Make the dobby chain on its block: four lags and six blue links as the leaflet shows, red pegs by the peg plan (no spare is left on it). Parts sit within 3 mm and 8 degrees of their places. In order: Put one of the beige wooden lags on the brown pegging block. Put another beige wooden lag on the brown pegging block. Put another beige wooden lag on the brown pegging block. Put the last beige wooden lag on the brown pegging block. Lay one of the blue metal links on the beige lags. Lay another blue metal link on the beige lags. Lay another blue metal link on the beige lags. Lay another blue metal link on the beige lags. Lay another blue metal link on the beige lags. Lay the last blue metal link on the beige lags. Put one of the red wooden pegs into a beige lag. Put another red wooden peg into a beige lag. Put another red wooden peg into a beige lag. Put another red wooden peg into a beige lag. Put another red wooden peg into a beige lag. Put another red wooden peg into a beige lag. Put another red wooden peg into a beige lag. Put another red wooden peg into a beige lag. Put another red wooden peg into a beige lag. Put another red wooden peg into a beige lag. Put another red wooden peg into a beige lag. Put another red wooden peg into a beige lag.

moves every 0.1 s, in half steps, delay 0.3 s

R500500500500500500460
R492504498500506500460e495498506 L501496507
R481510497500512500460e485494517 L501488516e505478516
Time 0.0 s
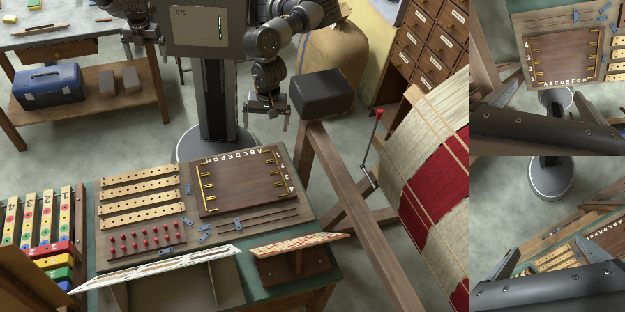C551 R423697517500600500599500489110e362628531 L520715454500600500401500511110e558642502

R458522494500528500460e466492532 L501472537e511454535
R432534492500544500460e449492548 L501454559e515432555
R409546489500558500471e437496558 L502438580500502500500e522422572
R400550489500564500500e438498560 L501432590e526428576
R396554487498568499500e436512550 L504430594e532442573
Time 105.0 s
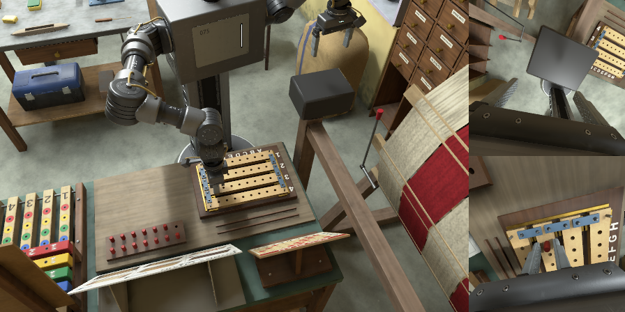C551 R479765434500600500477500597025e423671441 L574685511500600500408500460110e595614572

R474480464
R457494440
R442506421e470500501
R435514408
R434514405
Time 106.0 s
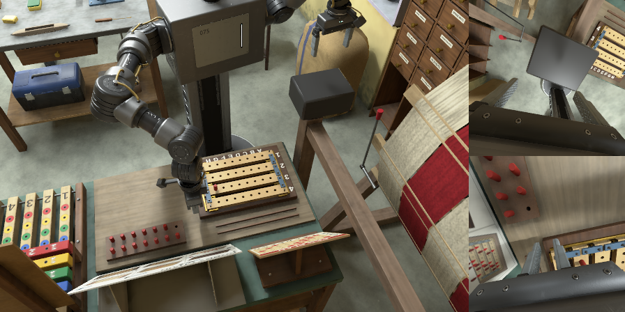C551 R459763405500600501476499597025e414671441 L574685511500600500408500460110e595614572

R471508460
R481510472
R489512486
hold
hold
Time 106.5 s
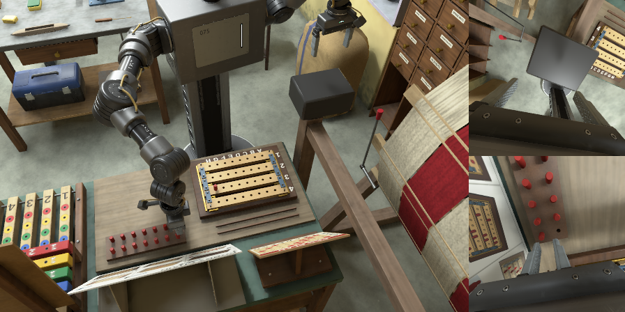C551 R450765393500600500476500597025e416674440 L574685511500600500408500460110e595614572

hold
hold
hold
R500506500
R503514499
R503524499
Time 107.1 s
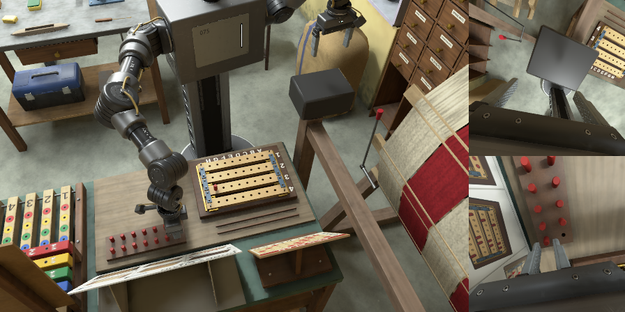C551 R449766392500600500476500597025e416675440 L574685511500600500408500460110e595614572

R503528499
R500526500
R500516500
R500506500
hold
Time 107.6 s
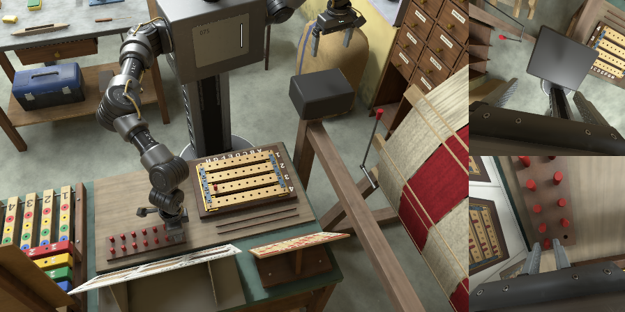C551 R450772391500600500476500597025e417679439 L574685511500600500408500460110e595614572

hold
R500500500500500500482
hold
hold
hold
hold
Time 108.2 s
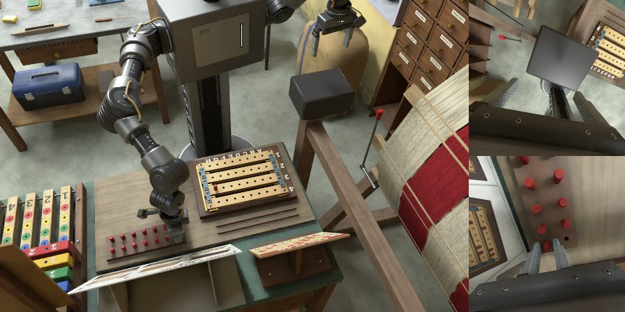C551 R450772391500600500476500597024e418679439 L574685511500600500408500460110e595614572

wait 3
R500482500
R501466503
R506456514
R516460531
R533466558
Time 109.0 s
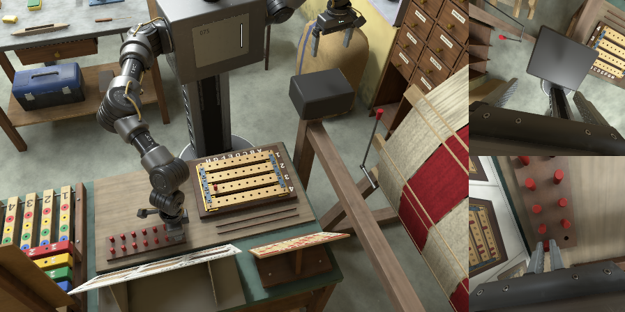C551 R450768392500600500476500597012e417677440 L574685511500600500408500460110e595614572

R550472582
R558476597
R562474603e497474505
R562476603
R562476603
